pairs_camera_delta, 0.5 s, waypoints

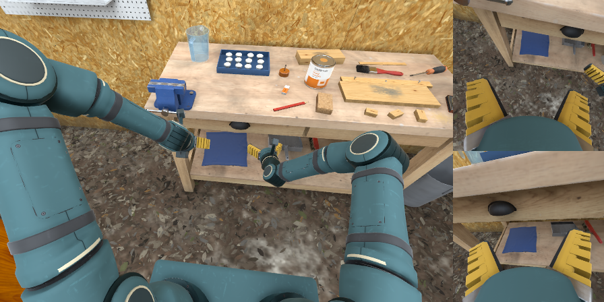R 163 -21 933, -7 -56 83, 100 -5 4, 87. L -132 -29 770, 6 6 100, 99 8 -7, 87. Camera 1503, 0 -62 -79

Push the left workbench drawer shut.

done
